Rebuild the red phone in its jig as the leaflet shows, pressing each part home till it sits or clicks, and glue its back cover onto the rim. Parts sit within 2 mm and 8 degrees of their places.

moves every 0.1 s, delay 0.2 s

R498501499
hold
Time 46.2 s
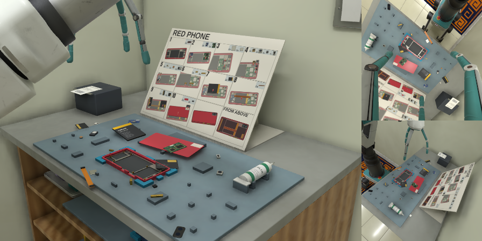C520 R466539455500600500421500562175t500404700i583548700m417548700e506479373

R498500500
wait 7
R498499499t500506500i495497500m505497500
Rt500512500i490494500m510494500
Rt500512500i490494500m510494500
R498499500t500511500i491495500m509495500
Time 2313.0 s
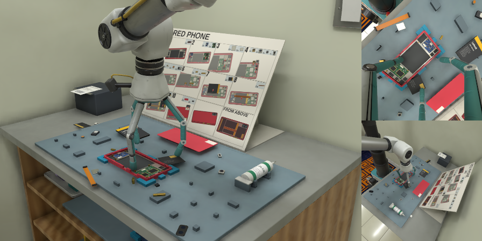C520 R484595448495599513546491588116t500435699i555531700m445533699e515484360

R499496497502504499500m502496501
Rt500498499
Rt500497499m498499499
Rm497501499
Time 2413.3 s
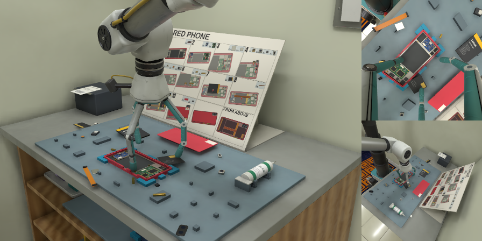C520 R484595448496599514549490587115t500436699i555531700m444531699e515484359

R497506500500498501500m504502501
hold
Rm505502501
hold
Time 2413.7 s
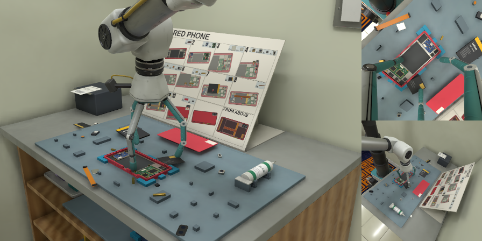C520 R484596448495599513545491589116t500436699i555531700m441531699e515483361

Rm506502501
hold
Rt500501501m506502502
Rm506501502
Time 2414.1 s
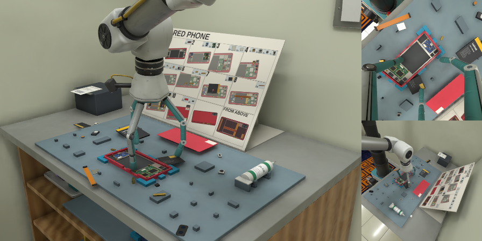C520 R484596448495599512545491589116t500435699i555531700m443532699e515483361

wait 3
Rm505499501
hold
Rm504498501
Rt500502500
R497507498501500501500
R498502497502503500500m504497501
R499496496502505499500t500503501e501498494
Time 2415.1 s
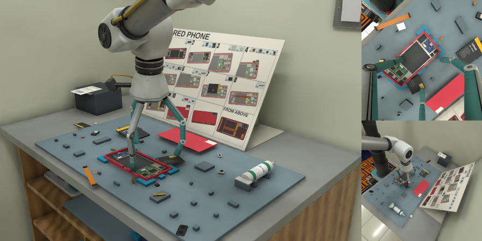C520 R484595449495599512545491589116t500435700i555531700m445534699e515483361

R499495496502505500500m503496501e501497495
Re501497497
R498498499501501500500t500499500m498499500
Rt500498499m497501499
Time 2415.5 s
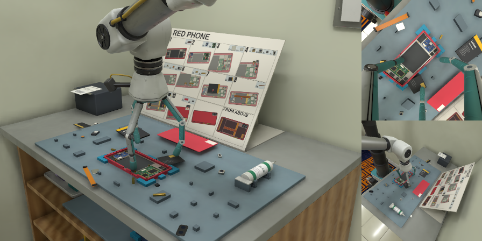C520 R484595448497599514548489587111t500438700i555531700m448531700e515483360

Rm497502499
hold
R499503500m499501500
R499508500499500501500m499500500
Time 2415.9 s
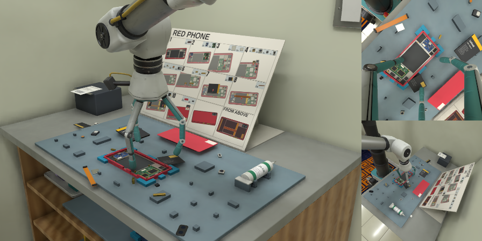C520 R484594448497599515549489586114t500436699i555531700m446532700e515483359

R499511500499498502500
R497509501499495502500
R496507501499494502500
hold
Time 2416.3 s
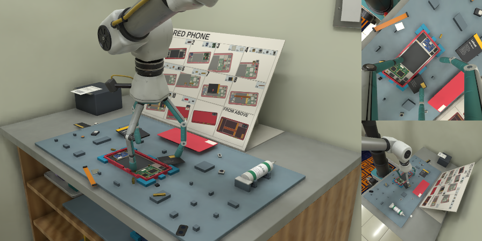C520 R484595448495599514549490587115t500435699i555531700m444531699e515483359

Rm503502501
Rt500501501
Rm504503501
Rm505502501
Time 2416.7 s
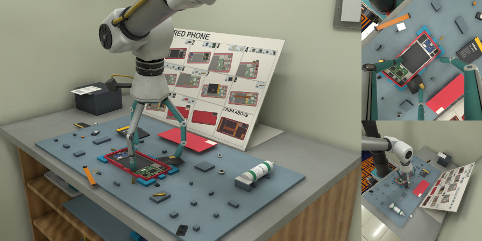C520 R484596448494599513545491589117t500435699i555531700m442531699e515483361

hold
Rm505502502
hold
Rm505501502
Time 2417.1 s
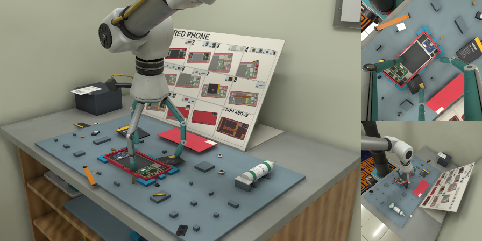C520 R484595448495599513545491589117t500435700i555531700m443532699e515483361

Rt500502500
Rm505500501
hold
Rt500503501
Rm504499501
hold
Rm504498501
hold
R498505498501501501500
R499499497502504499500m504498501
R499496496502505499500t500503500m504497501
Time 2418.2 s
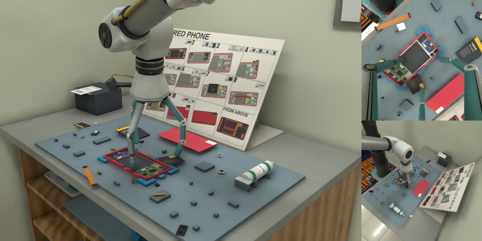C520 R484595448495599512545491589116t500435700i555531700m445533699e515483361

R498496497502504499500
Rt500499500m500498500
Rt500498500m497500500
R499500500m496501499
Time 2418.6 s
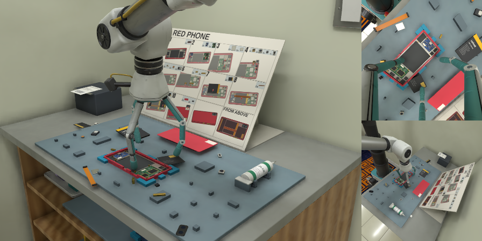C520 R484594448496599514549489587111t500438700i555531700m448531700e515483359

hold
hold
R499505500500500501500
R499509500499499502500
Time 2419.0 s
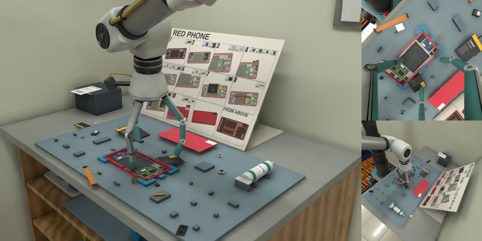C520 R484594448497599515549489586114t500437700i555531700m445532700e515483359

R498510501499497502500
R496508501499494502500
hold
Rt500499500m502502501
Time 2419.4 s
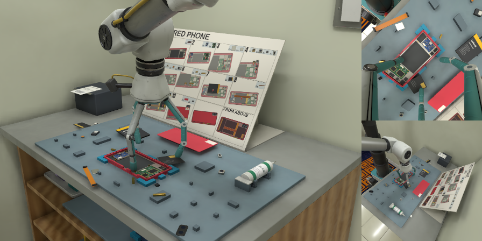C520 R484596448495599514548490587115t500436700i555531700m443531699e515483359

R497506500
Rm504503502
Rm505503501
hold
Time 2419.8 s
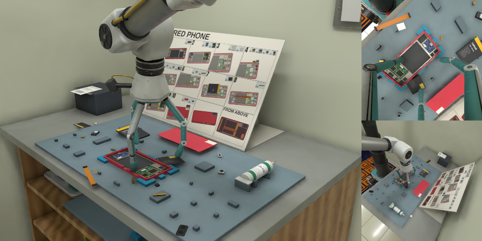C520 R484596448494599513545491589116t500436699i555531700m442531699e515483361

Rm505502501
hold
Rm505501502
hold
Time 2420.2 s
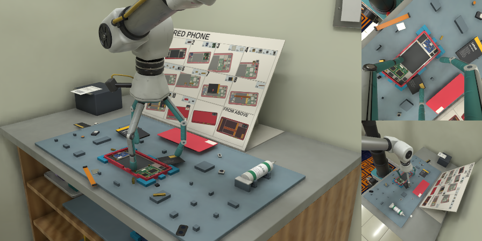C520 R484595448495599513545491589116t500436699i555531700m443533699e515483361

hold
Rm505500501
hold
Rt500501500
Rm504499501
Rm504498501
hold
R497507498
R498502497501502500500m504497501e501498498
R499496496502505499500t500502501e501497494
R499495496e501497494
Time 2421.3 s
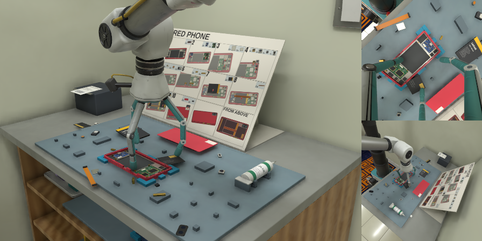C520 R484595449495599513545491589116t500435699i555531700m445534699e515483361

Rm501497500e501497496
R498498498501501500500t500499500m498500500
R498500500m497501499
Rm497501499
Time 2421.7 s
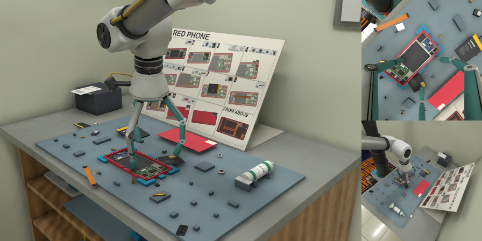C520 R484594448496599514549489587112t500437700i555531700m448531700e515482359

hold
R498503499
R499508500499500501500
R498511500499498502500
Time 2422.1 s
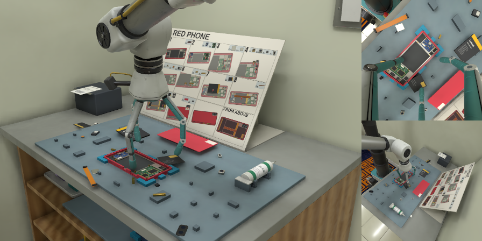C520 R484594448496599515549489586114t500436700i555531700m445532699e516482359

R497510501499495502500
R496507501499494501500m500501501
R496507501m501502501
hold
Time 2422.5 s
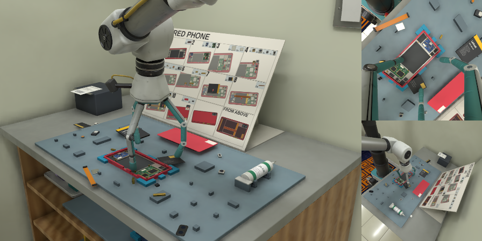C520 R484596448495599514547490588115t500436700i555531700m443531699e515483360

Rm503503501
Rm504503502
hold
R498507499501499502500m505504502
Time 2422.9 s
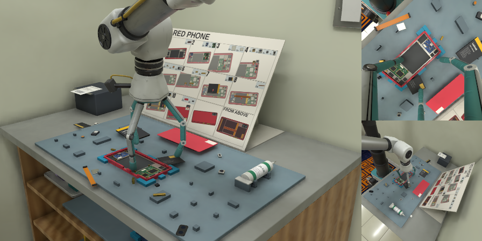C520 R484596448495599513545491589116t500436700i555531700m442530699e515483362

hold
Rm506504501
Rt500501500m506505501
Rm507505501
hold
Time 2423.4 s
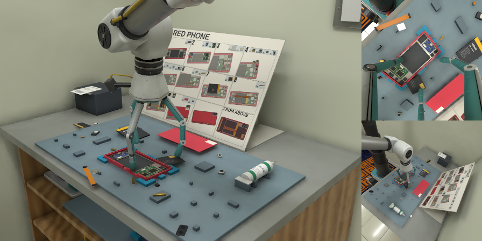C520 R484595448495599513545491589116t500436700i555531700m442530699e515483362

Rm506504501
Rm506503501
hold
Rm505501501
hold
Rm504499501
R498504498501501501500
R499499497502504500500m503498502
R500496496502505499500
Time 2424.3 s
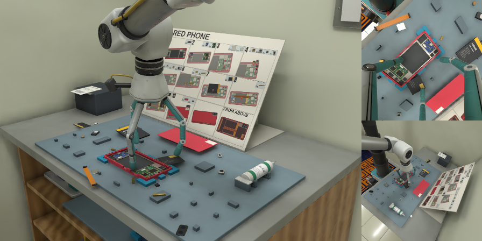C520 R484595449495599513545491589116t500435699i555531700m446535699e515483361

R499496497t500502501m501496501
Rt500501500m499497500
Rt500499500m497498499
Rm497500499
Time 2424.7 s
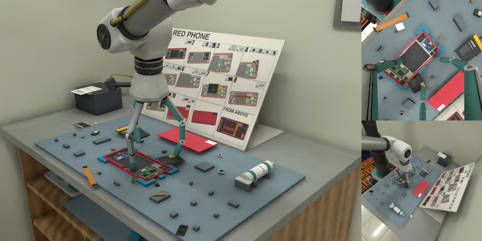C520 R484595448496599514549489587112t500437700i555531700m449533701e515483359

hold
hold
R499505499500500501500m499500500
R499509500499500501500
R498510501499497502500
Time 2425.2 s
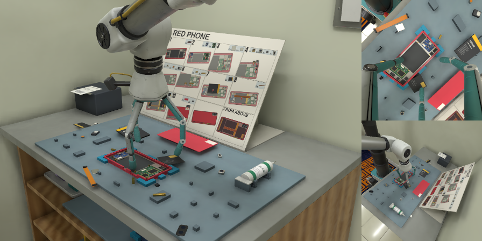C520 R484594448496599515549489586114t500436700i555531700m445532700e515483359

R496508502499495501500
R496507501499495501500m500501500
hold
R498507500500498501500
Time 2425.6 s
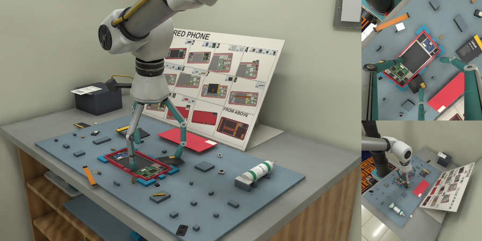C520 R484595448495599514547490588116t500435699i555531700m443531699e515483360

R498507499m504503501
Rt500501500
R498507499m505504501
R498507499501499502500m506504501
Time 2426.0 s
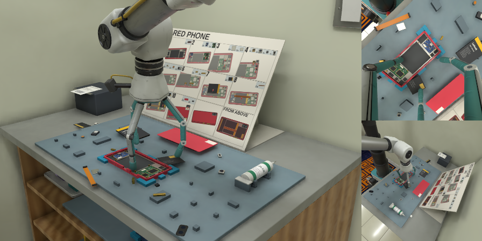C520 R484596448495599513545491589116t500435699i555531700m442530699e515483361

hold
Rm506504502
Rm506504502
hold
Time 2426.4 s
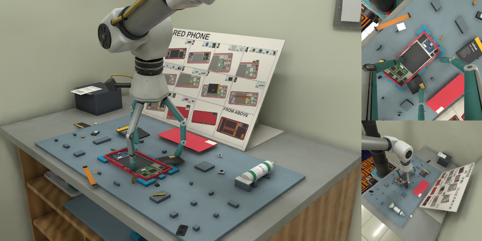C520 R484595448495599513545491589116t500436699i555531700m443531699e515483361

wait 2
Rt500502501
Rm504500501
hold
Rm503499501
R498507498
R498502497501502500500m503498502
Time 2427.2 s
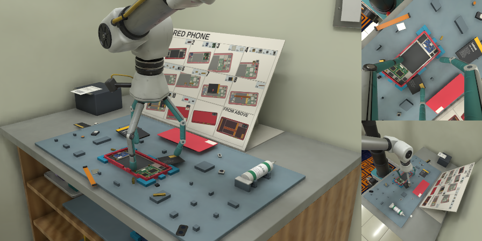C520 R484595449495599513545491589116t500435700i555531700m446534699e515483361

R499497496502505499500
R499496497502505499500t500503500m502497501
R499496497m500496500
Rt500499500
Rt500498500m497500499
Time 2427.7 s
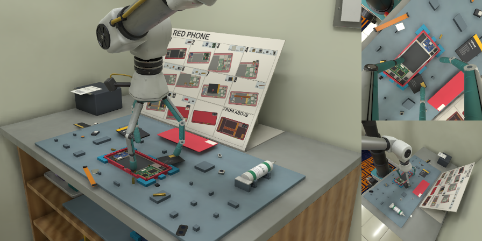C520 R484595448496599514549489587112t500438700i555531700m448533701e515483359

hold
hold
R499505500500500501500
R499510501
R498511501499497502500
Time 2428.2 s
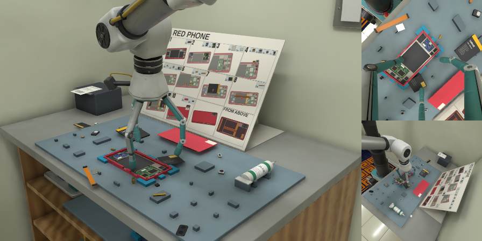C520 R484594448496599515549489586114t500436700i555531700m445532700e515483359

R496508502499494502500
Rm500501500
hold
hold
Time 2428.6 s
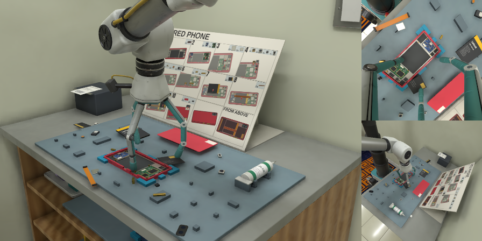C520 R484596448494599514546491588116t500436700i555531700m443531699e515483360

Rm504502501
Rm504503501
hold
Rm505503502
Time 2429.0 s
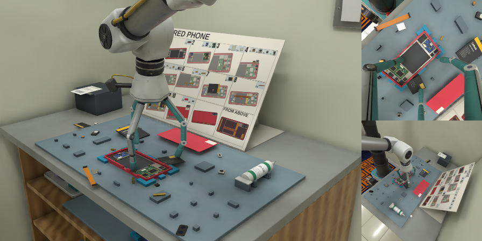C520 R484596448494599513546491589116t500436700i555531700m442531699e515483361

hold
Rm506504502
hold
Rm507504501
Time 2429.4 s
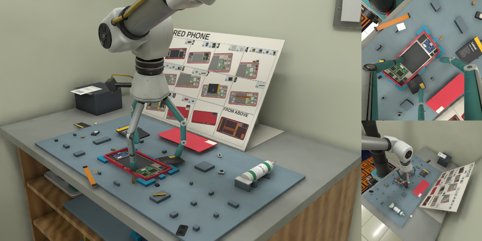C520 R484595448495599513546491588116t500436699i555531700m442531699e515483361

hold
R497508499m506503501
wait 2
Rm505501501
Rm504500502
R498507499m504499502
R498502498501502500500e501498499
R499497497502505499500m503498501
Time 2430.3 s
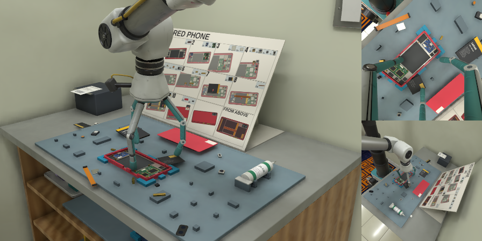C520 R484595448495599513545491589116t500435699i555531700m446535700e515483361

R499496497
Rm501497500
Rm498498499
Rm497499499
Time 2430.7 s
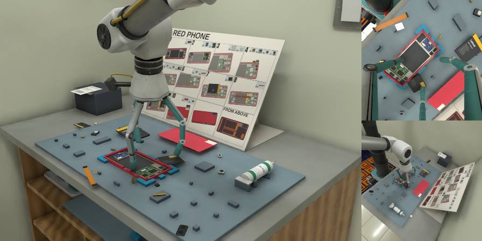C520 R484594448496599514549489586113t500436700i555531700m448533701e515483360

Rm497500499
hold
R499503499
R499508499499500501500m499500500
R498510500499499501500
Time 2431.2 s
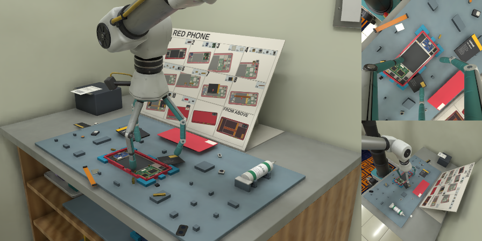C520 R484594448496599515549489586114t500436700i555531700m445532700e516482359

R496509501499496502500
R495507501499494501500
R496507501
Rm502501501
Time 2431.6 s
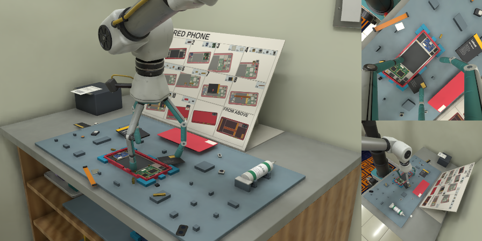C520 R484596448495599514548490587115t500436700i555531700m444531699e515483360

Rm504502501
Rm505503501
hold
R498507499501499502500m506503502
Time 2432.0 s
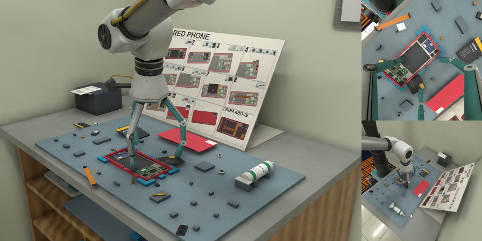C520 R484596448495599513545491589116t500436700i555531700m441530699e515483361

Rm506504502
Rm507504502
Rt500499500m508504502
hold
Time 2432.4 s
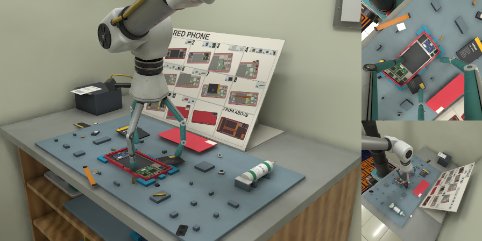C520 R484595448495599513545491589116t500436699i555531700m441531699e515483361

Rm508503501
hold
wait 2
Rt500501500
Rm505500501
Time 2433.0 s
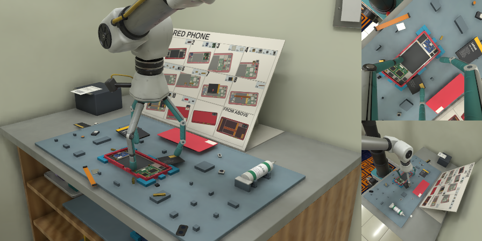C520 R484595449495599513545491589116t500435699i555531700m446534699e515483361

Rt500501501m504499502
R498504497501501501500
R499498496502504499500m503498501
R500496496502505499500m503497501
R499496497m501495500
Rm499497500
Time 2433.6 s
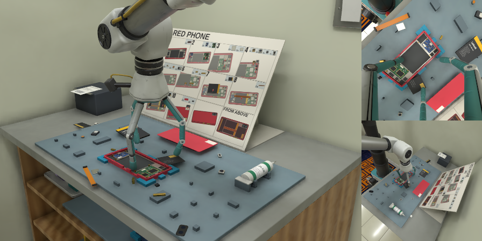C520 R484595448496599514547490588114t500436700i555531700m448535700e515483361

Rm497499499
Rt500500499m496501499
hold
hold
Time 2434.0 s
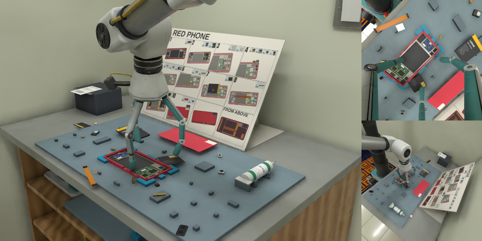C520 R484594448496599515549489586113t500436700i555531700m447531700e515483359

R499505500
R499509500499500501500
R498511501499497502500
R496508502499495502500
Rt500500501
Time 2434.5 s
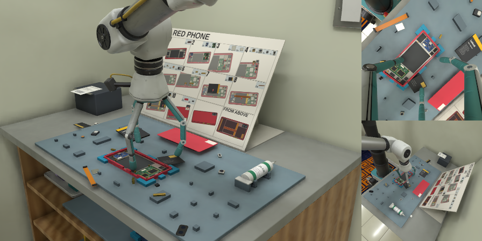C520 R484595448496599515549489586115t500436699i555531700m445532700e515483359

R497506501500496501500
R497506500500498501500
Rm503503501
Rm504503501
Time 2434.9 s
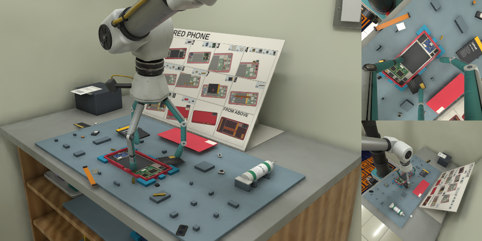C520 R484596448495599513546491589116t500435699i555531700m442530699e515483361

Rt500501500m504503502
Rm504502502
Rm505502502
hold
